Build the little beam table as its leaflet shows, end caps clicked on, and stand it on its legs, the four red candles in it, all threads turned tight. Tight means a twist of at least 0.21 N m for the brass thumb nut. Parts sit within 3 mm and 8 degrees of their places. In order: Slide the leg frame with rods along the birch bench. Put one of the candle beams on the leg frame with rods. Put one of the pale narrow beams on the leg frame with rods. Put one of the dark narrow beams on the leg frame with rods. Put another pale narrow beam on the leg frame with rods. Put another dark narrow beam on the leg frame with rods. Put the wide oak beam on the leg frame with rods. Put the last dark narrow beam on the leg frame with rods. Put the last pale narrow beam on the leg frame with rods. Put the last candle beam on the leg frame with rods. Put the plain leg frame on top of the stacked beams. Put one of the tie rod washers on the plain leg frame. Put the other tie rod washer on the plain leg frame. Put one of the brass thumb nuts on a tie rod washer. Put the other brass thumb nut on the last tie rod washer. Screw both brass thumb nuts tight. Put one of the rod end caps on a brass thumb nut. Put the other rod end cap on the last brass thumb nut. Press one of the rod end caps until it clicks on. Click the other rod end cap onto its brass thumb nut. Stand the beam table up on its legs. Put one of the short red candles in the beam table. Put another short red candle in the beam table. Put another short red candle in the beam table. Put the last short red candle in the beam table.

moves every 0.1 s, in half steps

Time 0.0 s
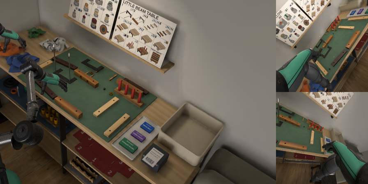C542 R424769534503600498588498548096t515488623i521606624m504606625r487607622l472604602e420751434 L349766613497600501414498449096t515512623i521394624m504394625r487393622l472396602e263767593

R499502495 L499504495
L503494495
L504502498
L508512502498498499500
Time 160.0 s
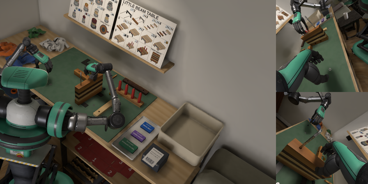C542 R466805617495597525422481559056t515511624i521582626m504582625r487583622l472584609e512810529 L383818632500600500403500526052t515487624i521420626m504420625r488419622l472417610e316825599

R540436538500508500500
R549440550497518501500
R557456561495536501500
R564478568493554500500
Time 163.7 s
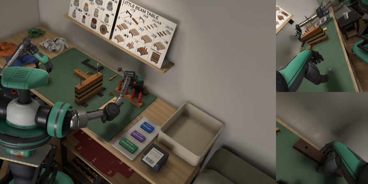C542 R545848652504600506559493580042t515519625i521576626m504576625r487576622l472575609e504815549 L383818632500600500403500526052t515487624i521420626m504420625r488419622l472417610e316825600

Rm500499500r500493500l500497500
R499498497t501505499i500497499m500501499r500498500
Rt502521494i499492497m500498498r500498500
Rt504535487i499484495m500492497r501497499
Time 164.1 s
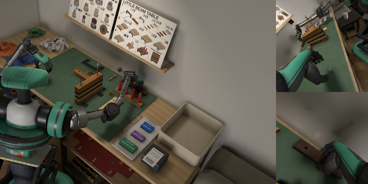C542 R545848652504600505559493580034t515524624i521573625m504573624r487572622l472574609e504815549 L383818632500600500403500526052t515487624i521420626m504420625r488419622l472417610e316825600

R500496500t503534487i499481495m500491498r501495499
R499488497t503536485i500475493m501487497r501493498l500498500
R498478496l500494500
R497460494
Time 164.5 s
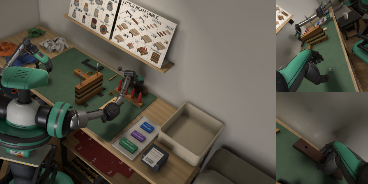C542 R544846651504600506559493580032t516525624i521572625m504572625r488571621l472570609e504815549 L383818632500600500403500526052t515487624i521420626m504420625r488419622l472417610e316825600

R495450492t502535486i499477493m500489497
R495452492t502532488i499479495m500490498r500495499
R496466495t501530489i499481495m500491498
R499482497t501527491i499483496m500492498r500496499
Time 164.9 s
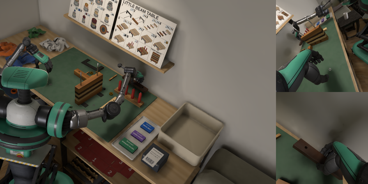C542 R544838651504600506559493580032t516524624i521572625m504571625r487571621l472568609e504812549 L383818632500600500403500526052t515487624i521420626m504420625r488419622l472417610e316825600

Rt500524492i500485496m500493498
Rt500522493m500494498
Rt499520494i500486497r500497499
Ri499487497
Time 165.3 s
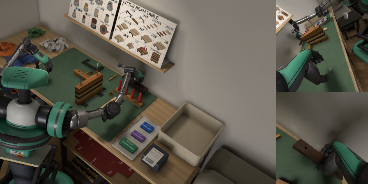C542 R544838651504600506559493580033t515524624i521571625m504571625r487571621l472568609e504812549 L383818632500600500403500526052t515487624i521420626m504420625r488419622l472417610e316825600

R499492495t500521494
R498482487t500523494
R494462471t501524493i500486497
R488438453t501526492i500485496m500493498
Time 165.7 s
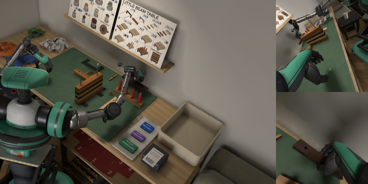C542 R543833647504600506559493580033t515524624i521571625m504571625r487571621l472568609e506812547 L383818632500600500403500526052t515487624i521420626m504420625r488419622l472417610e316825600

R477418440
R467406434
R453402435500494500500e520472454
R443404439500484500500e517470456
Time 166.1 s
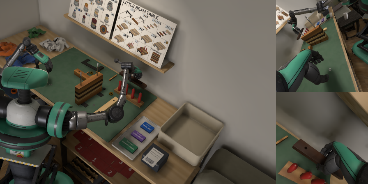C542 R536815635505600506557492582033t515524624i521571625m504571625r487571621l472568609e510808538 L383818632500600500403500526052t515487624i521420626m504420625r488419622l472417610e316825600

R434406442500470500500
R428410446499458502500
R421414449499448502500
R416418453499442502500
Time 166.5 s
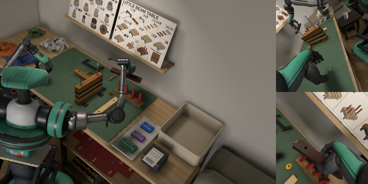C542 R521798625502600507531492595033t515524624i521571625m504571625r487571621l472568609e512803531 L383818632500600500403500526052t515487624i521420626m504420625r488419622l472417610e315825599

R409420458499436502500
R402424461499432502500
R398428465499428502500
R396432468499426502500
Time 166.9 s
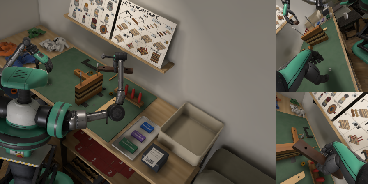C542 R502784618499600507486493599033t515524624i521571625m504571625r487571621l472568609e511800535 L383818632500600500403500526052t515487624i521420626m504420625r488419622l472417610e316825599

R392438474499422502500
R389444479499420502500e473472561
R384454485497422501500e472466551
R382464491497424501500e471460545
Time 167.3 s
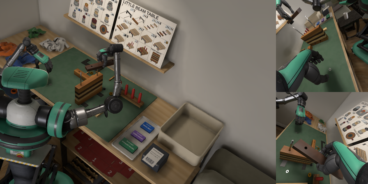C542 R480774614495600504438494579033t515524624i521571625m504571625r487571621l472568609e507795545 L383818632500600500403500526052t515487624i521420626m504420625r488419622l472417610e316825600

R386474500499436502500e470468543
R398492507499458502500
R419512515499478502500
R438526522t500525492
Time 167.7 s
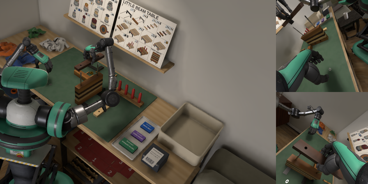C542 R462774616494600502420494559033t515524624i521571625m504571625r487571621l472568609e501791553 L383818632500600500403500526052t515487624i521420626m504420625r488419622l472417610e316825599

R460530520
R477524515
R489516510
hold
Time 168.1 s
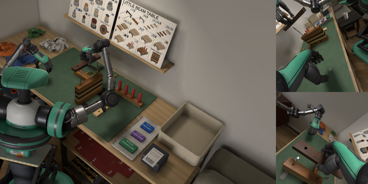C542 R457779619494600502420494559033t514523624i521571625m504571625r487571621l472568609e501794555 L383818632500600500403500526052t515487624i521420626m504420625r488419622l472417610e316825599

hold
hold
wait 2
R506498494
R512498488
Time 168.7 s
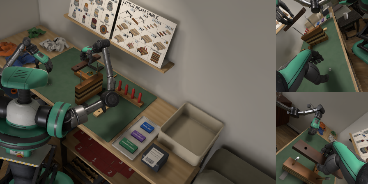C542 R458779619494600502420494559033t514523624i521571625m504571625r487571621l472568609e501794555 L383818632500600500403500526052t515487624i521420626m504420625r488419622l472417610e316825599

R517498482
R521500480
R521502480
R516504484
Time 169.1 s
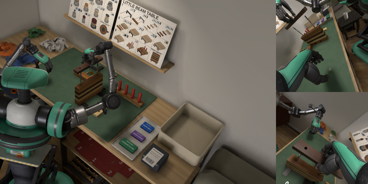C542 R462779615494600502420494559033t514523624i521571625m504571625r487571621l472568609e503795552 L383818632500600500403500526052t515487624i521420626m504420625r488419622l472417610e316825599

R512506488497502501500
R507508492
R502512497
R501514498m501492497
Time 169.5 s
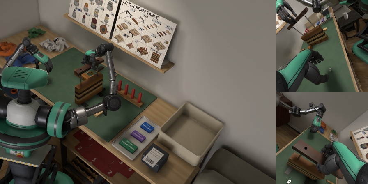C542 R463782614493600501420494560033t514523624i521571625m504571625r487571621l472568609e504797550 L383818632500600500403500526052t515487624i521420626m504420625r488419622l472417610e316825599

R498516499
R499514497
R499510497
Rt501527491
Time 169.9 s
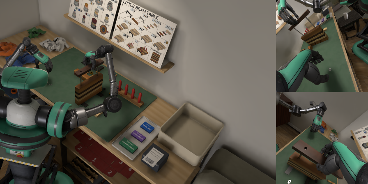C542 R463784614493600501420494560032t514523624i521571625m504571624r487571621l472568609e505798549 L383818632500600500403500526052t515487624i521420626m504420625r488419622l472417610e316825599

hold
hold
R500504500
R500510500
R500522500
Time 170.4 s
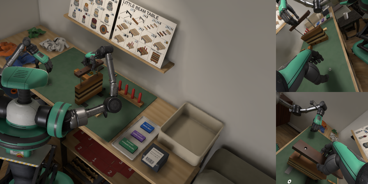C542 R463786614493600501420494560032t514524624i521571625m504571624r487571621l472568609e505799548 L383818632500600500403500526052t515487624i521420626m504420625r488419622l472417610e316825599

R499528497
R499524497
R499516497t501526492
R498508499
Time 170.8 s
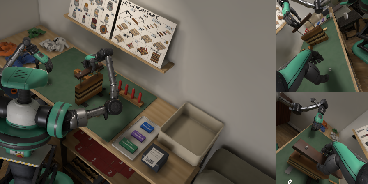C542 R463790614493600501420494560032t514524624i521571625m504571624r487571621l472568609e507802546 L383818632500600500403500526052t515487624i521420626m504420625r488419622l472417610e316825599

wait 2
R499500497
hold
R499498497
R499492497
R499488497
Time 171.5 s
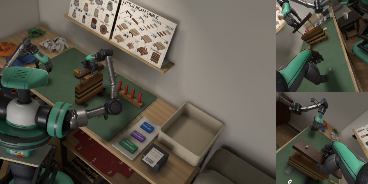C542 R463790614493600500420494560032t514524624i521571625m504571624r487571621l472568609e507802546 L383818632500600500403500526052t515487624i521420626m504420625r488419622l472417610e316825599

R499484497e500490500
R498488499
hold
hold
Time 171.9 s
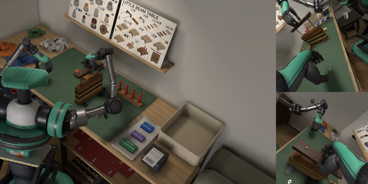C542 R463788614493600501420494560032t514524624i521571625m504571624r487571621l472568609e507800546 L383818632500600500403500526052t515487624i521420626m504420625r488419622l472417610e316825600

hold
hold
R500498496503500499500
R500496496504500498500
Rt502525492
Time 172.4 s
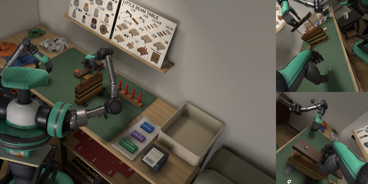C542 R463788614494600502420494560032t515524624i521571625m504571624r487571621l472568609e507800546 L383818632500600500403500526052t515487624i521420626m504420625r488419622l472417610e316825600

R499498497501502498500
hold
R499502497
R499506497
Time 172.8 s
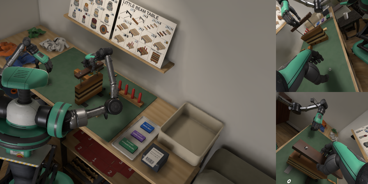C542 R463788614495600502421494561032t515523624i521571625m504571624r487571621l472568609e507800546 L383818632500600500403500526052t515487624i521420626m504420625r488419622l472417610e316825600

R499510497
R501510498
R501508498
hold
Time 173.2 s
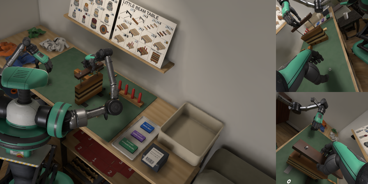C542 R463789614495600503421494561032t514524624i521571625m504571624r487571621l472568609e507801545 L383818632500600500403500526052t515487624i521420626m504420625r488419622l472417610e316825600

Rt502527492m500491497
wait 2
R501502498
R501498498
R501494498
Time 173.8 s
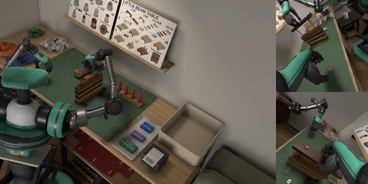C542 R463789614495600503421494561032t514524624i521571625m504571624r487571621l472568609e507801545 L383818632500600500403500526052t515487624i521420626m504420625r488419622l472417610e316825600

R501490498
R499490497
hold
R499496497
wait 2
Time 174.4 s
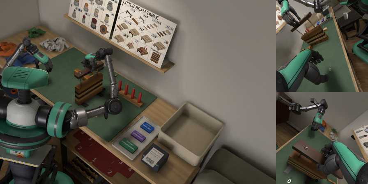C542 R463788614495600502421494561032t514523624i521571625m504571624r487571621l472568609e507800546 L383818632500600500403500526052t515487624i521420626m504420625r488419622l472417610e316825600

hold
R500498500
R500498500498498499500
R500498500
R500500500500500500500
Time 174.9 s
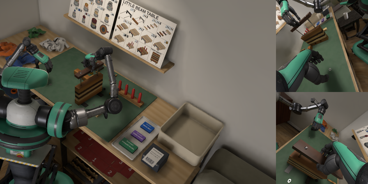C542 R463788614495600501420495560032t515523624i521571625m504571624r487571621l472568609e506800547 L383818632500600500403500526052t515487624i521420626m504420625r488419622l472417610e316825600

R500504500
R501506498
R499508497
R499510497
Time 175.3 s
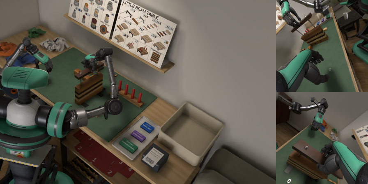C542 R463790614495600502421495561032t515523624i521571625m504571624r487571621l472568609e507801546 L383818632500600500403500526052t515487624i521420626m504420625r488419622l472417610e316825600

hold
hold
hold
R500504500
R500508500
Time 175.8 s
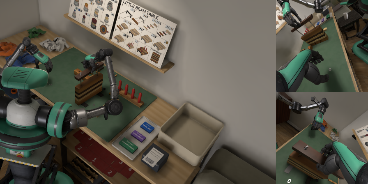C542 R463791614495600502421495560032t515523624i521571625m504571624r487571621l472568609e507801545 L383818632500600500403500526052t515487624i521420626m504420625r488419622l472417610e316825600

R500518500
R501524498
R499530497
R499532497
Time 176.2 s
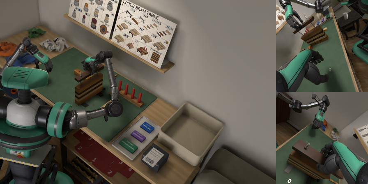C542 R463795614495600502421495560032t515523624i521571625m504571624r487571621l472568609e508803543 L383818632500600500403500526052t515487624i521420626m504420625r488419622l472417610e316825600

R498534499
R500534500
R500534500
R501532498
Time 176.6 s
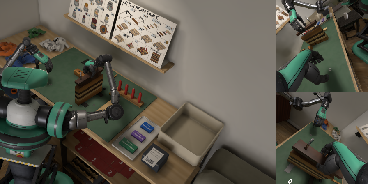C542 R463803614495600502421495560032t515523624i521571625m504571624r487571621l472568609e510806540 L383818632500600500403500526052t515487624i521420626m504420625r488419622l472417610e316825600

R499528497
R499524497
R499518497e505500484
R498512499t502520495i500489498m500494498r500498500
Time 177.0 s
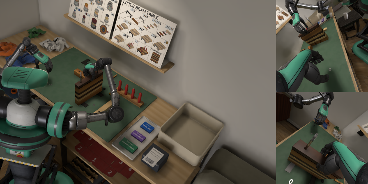C542 R463808614495600502421495560032t515523624i521571625m504571624r487571621l472568609e511808537 L383818632500600500403500526052t515487624i521420626m504420625r488419622l472417610e316825600

Rt500507499i500496500m500498500r500499500
Rt500499500i500501500m500501500r500501500l500501500
R501498498t500499500i500501500m500501500r500502500l500502500
Rt500499500i500502500m500502500r500502500l500503500
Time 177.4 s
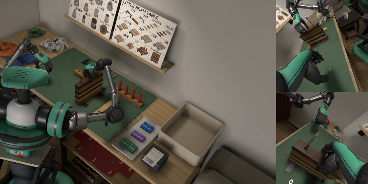C542 R463809614495600502421495560036t515521624i521572626m504572624r487572621l472569609e511807536 L383818632500600500403500526052t515487624i521420626m504420625r488419622l472417610e316825599

Rt500498500i500502500m500502500r500503500l500503500
Rt500494500i500506500m500506500r500506500l500507500
Rt500492500i500508500m500508501r500507500l500512500
Ri500505500m500506501r500506500
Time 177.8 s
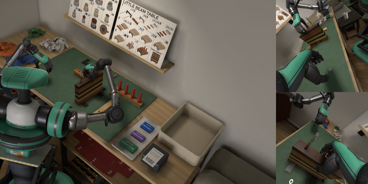C542 R463809614495600502421495560047t515516624i521578626m504578625r487577621l473577609e511807536 L383818632500600500403500526052t515487624i521420626m504420625r488419622l472417610e315825599

Rt500497500l500506500
hold
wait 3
R499492497 L499492497
R499476497e493496508 L500476496e505480496
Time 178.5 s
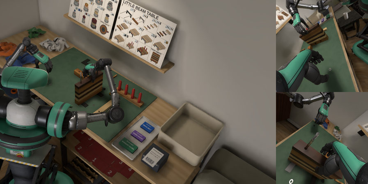C542 R463808614495600502421495560052t515513624i521580626m504580625r487581621l473583609e511807536 L383818632500600500403500526052t515487624i521420626m504420625r488419622l472417610e316824599

R500458496503500499500e486488512 L500456496502500501500e507458488
R499442495e481476512 L499440495503500499500e507440483
R499440495e479468511 L499440495e507440483
R498448499e482466510 L498450499e507444483
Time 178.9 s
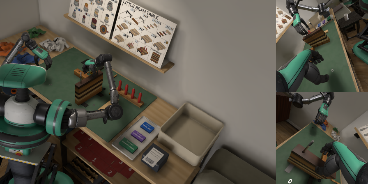C542 R463798613495600503421494560052t515513624i521580626m504580625r487581621l473583609e507803539 L383807631501600501403500526052t515487624i521420626m504420625r488419622l472417610e317814597

R501458503e483466506 L501458503e507448483
R501462503e484466504 L501460503e507448483
R500458500e482466503 L500458500e507448483
R498466499500500500500e483468501 L498468499499500502500e506454482
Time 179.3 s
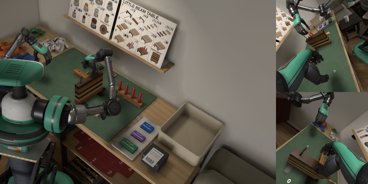C542 R463789614495600503420494560052t515513624i521580626m504580625r487581621l473583609e504796540 L383798632501600501403500526052t515487624i521420626m504420625r488419622l472417610e319804594

R499482502e483482501 L500484500e506468485
R501498503498500499500e489498503 L501500503e505490491
R501504503
hold
